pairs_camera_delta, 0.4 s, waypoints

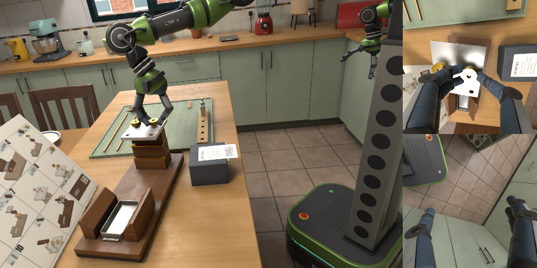R 730 -314 1322, -14 66 74, -58 -66 47, 126, tips 0 -75 146, 12 74 147, -12 74 147. L -139 -41 824, -1 86 51, 98 10 -15, 19, tips 0 18 144, 12 -19 146, -12 -16 145. Base. Camera 1386, -11 -87 -47

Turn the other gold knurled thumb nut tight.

R: position x=+0 y=+0 z=+0 rotation rx=+0.0 ry=+0.0 rz=+0.0 index index_x=+0 index_y=+0 index_z=+0 middle middle_x=+0 middle_y=+0 middle_z=+0 | L: position x=-2 y=+0 z=+0 rotation rx=+5.6 ry=+49.7 rz=+26.9 grip=-15 thumb thumb_x=+0 thumb_y=-20 thumb_z=-9 index index_x=+0 index_y=+19 index_z=-7 middle middle_x=+0 middle_y=+14 middle_z=-5 | base forward=+0 left=+0 turn_left=+0.0
